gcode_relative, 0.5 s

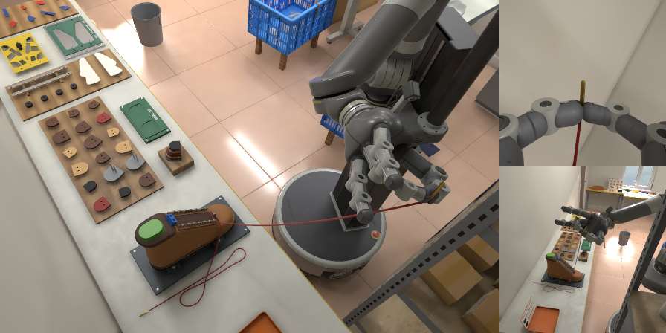R 389 586 708, -9 98 19, 92 1 39, 0, tips 0 -12 157, 30 101 174, 0 8 159, -30 101 173. Base. Camera 701 771 1128, -16 -55 -82, -98 21 5

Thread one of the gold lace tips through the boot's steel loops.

G91 G1 X-1.1 Y1.0 Z-0.5 A-0.4 B-1.7 C-0.2 S0.1
